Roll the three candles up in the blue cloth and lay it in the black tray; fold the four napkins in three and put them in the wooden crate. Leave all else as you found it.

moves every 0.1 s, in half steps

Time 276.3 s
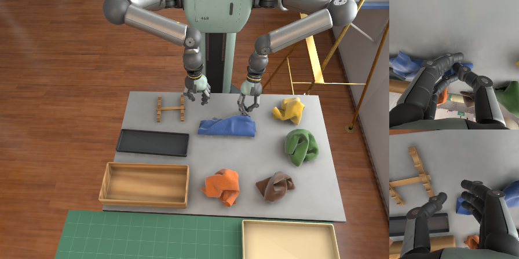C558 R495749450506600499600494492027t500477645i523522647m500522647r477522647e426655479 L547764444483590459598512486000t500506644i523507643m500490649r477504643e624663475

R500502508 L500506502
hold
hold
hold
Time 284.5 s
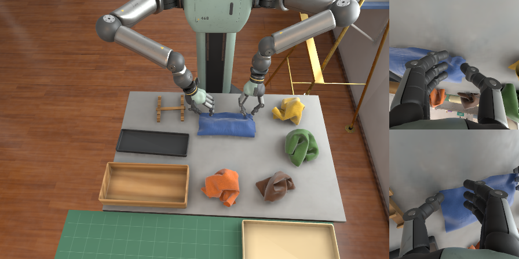C558 R502767446537593498593463493037t500472645i523526647m500526647r477526647e413676480 L551766445483590459598512486022t500521645i523481647m500481646r477481647e628665477

hold
R498502502 L500498506504498498500
R498496502 L501498512510498495500
R498490502t500494501 L501498516518498495500e486484495
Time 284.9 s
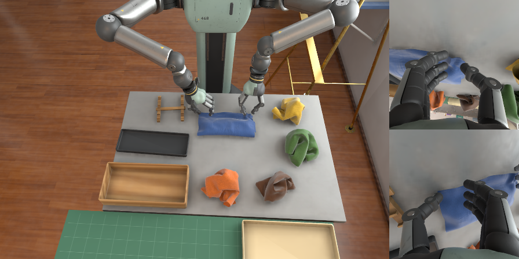C558 R502766446537593498593463493040t500468645i523526647m500526647r477526647e413676480 L551766446486592464599511488022t500521645i523481647m500481646r477481647e627664477

R500486502500500498500t500496501 L501498520524498495500e484482495
R502480500t500501500 L505494524528498492500
R502476500500496500500t500503500i500502500m500502500r500503500 L507490524528498492500
R504474496496486506500t500504499 L511482517524502493500
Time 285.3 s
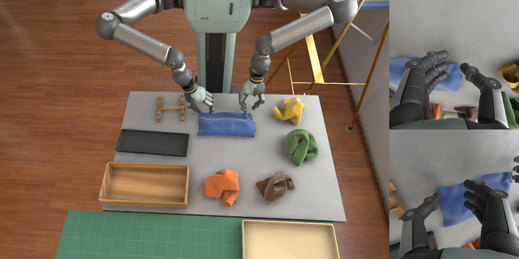C558 R502762445537593498593463495042t500467646i523527647m500527647r477527647e412674481 L553764451491598483599507491022t500521645i523481647m500481646r477481647e624661476

R506476492495478514500t500502499i500503500m500503500r500503500 L519474511518506493500
R507476490493474516500t500500499i500503500m500503500r500503500 L523466509514508491500
R508474492493472516500m500502500r500501500 L524464507512508491500
R508476492493472516500t500497500i500504500m500504500r500503500e551458485 L522466505514508491500
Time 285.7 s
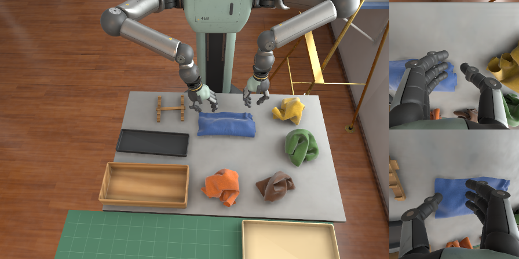C558 R503757443526597500595475515044t500468645i523530647m500530647r477530647e420667478 L558758452496600493599503485022t500521645i523481647m500481646r477481647e624656478

R507478490493472516500t500499500i500502500m500502500r500501500 L522468503514510491500m500499500r500499500
R511482487493470512500t500496500i500504500m500504500r500504500 L520470501510510493500
R513486487494470508500t500499500i500501500m500501500r500502500 L520476501506510496500t500501500i500498499m500498500r500498500
R515490487496470506500t500496500i500504500m500504500r500505500 L518480497502512498500m500499500r500499500
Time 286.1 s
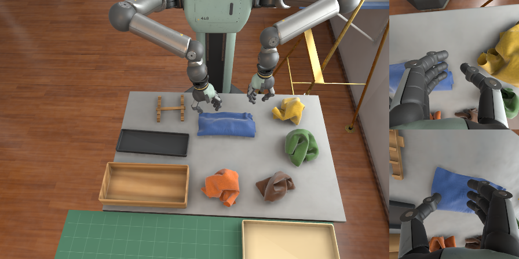C558 R506754440517599500591484538049t500466645i523533647m500532647r477532647e430660475 L562752452500600500597500477024t500521645i523480646m500480646r477480647e625653480

R517492487496470506500t500499500i500501500m500501500r500501500 L516484495500514500500t500502500i500498500m500498500r500498500e505488510
R519494487496468506500t500495500i500504500m500504500r500504500 L514484493500514500500
R521496487496468504500t500498500i500501500m500501500r500501500 L514484493500514500500t500502500i500498500m500498500r500498500
R521496487498468504500t500495500i500504500m500504500r500504500 L516486495500514498500t500502500
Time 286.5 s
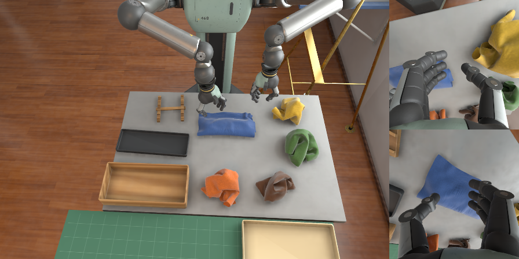C558 R510753437513599502580488559054t500463645i523535647m500535647r477535647e439657473 L566749451500600500594500467027t500523645i523478646m500478647r477478647e627651483

R519496487498468504500t500499500i500501500m500501500r500501500 L514486493500514498500t500502500i500498500r500498500
R519496487496468504500t500496500i500504500m500505500r500504500 L514486493500514500500t500502500m500499500
R519496487496468504500t500499500i500501500m500502500r500501500 L514486493500514500500t500502500i500498500m500498500r500498500
R519496487496468504500t500495500i500505500m500505500r500505500 L514484495500514500500t500502500m500498500
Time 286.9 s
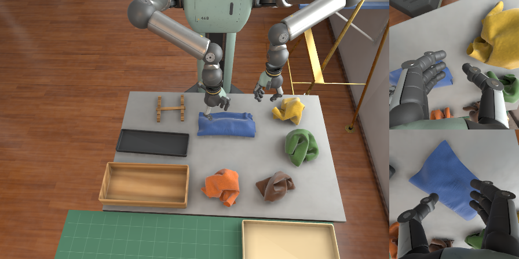C558 R515752433509600503564492577060t500461645i523538647m500538647r477538647e448655472 L569746449500600500590500457031t500525645i523476646m500476647r477476647e629650485

R519496487496468504500t500498500i500501500m500501500r500501500 L514484495500514500500t500502500i500498500m500498500
R519496487496468504500t500495500i500504500m500504500r500504500 L514484493500514500500t500502500i500498500m500498500r500498500
R519494487496468504500t500498500i500501500m500501500r500501500e548488503 L514486493500514498500t500502500
R517496487496468504500t500495500i500505500m500504500r500505500 L514486493500514498500t500502500i500498500m500498500r500498500
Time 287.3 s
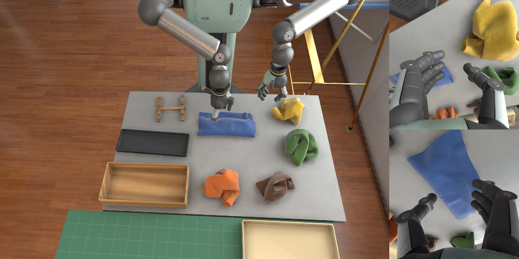C558 R519752430505600502543496590067t500457645i523541647m500541647r477541647e458653472 L572743447500600500585500448035t500527645i523474646m500474647r477474647e630649487

R517496489498470504500t500499500i500502500m500501500r500502500 L512484495500514500500t500502500
R517496489498472504500t500496500i500505500m500504500r500505500 L512486495500512500500t500502500i500498500m500498500r500498500
R515496489496474504500t500498500i500502500m500502500r500501500 L512488495500510500500
R510496491498480502500t500495500i500504500m500505500r500504500 L508490496500508500500
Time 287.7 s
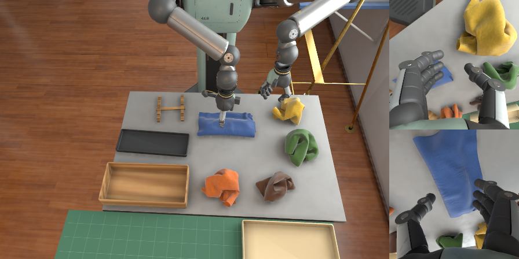C558 R523751427501600501524499597073t500454645i523545647m500544647r477544647e467651473 L575741445500600500580500440039t500529645i523473647m500473647r477472647e632648489

R506498496498486502500i500503500r500504500 L504492498500506498500
R502498500498492500500 L500496500500504498500
hold
R498498502
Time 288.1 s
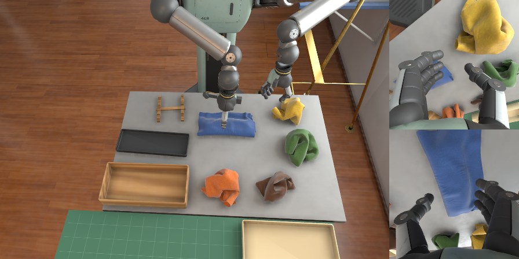C558 R524751427501600500519500598079t500451645i523547647m500547647r477548647e469651473 L576740445501600500579499438039t500529645i523472647m500472647r477472647e631648489

hold
hold
R502506500500498500500
R504512498502494500500t500499500i500501500m500501500
R510520497502492500500
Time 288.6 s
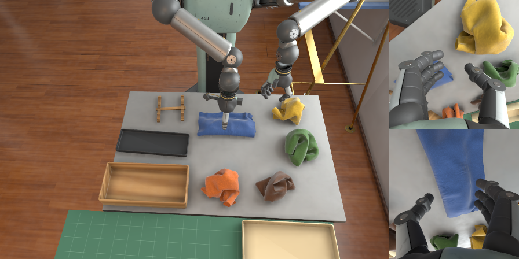C558 R524753426501600501516499599080t500451645i523547647m500548647r477548647e470652473 L576740445501600500579499438039t500529645i523472647m500472647r477472647e631648489

R514528495502490500500i500502500
R514532495502488500500t500499500m500501500
R512532493500486500500
R508530496
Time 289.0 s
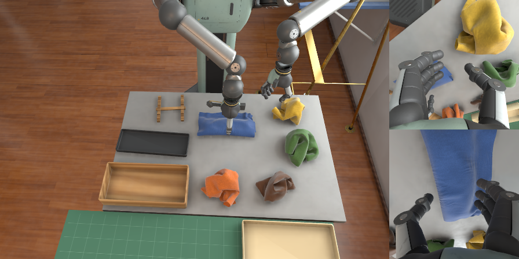C558 R528760424500600503507497600081t500450645i523549647m500548647r477548647e475657472 L576740445501600500579499438039t500529645i523472647m500472647r477472647e631648489

R504526500500498500500
R500524502e508528492
R498524502e501530490
R498522502
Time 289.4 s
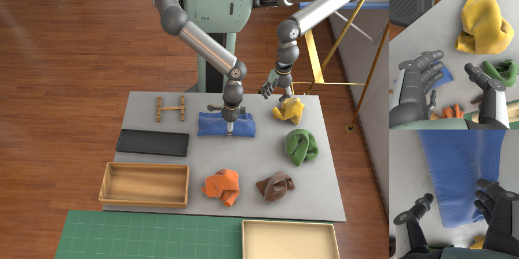C558 R528766424500600503507497600081t500450645i523549647m500548647r477548647e476662470 L576740445501600500579499438039t500529645i523472647m500472647r477472647e631648489

R498518502
R498514502
R498508502
R498504502
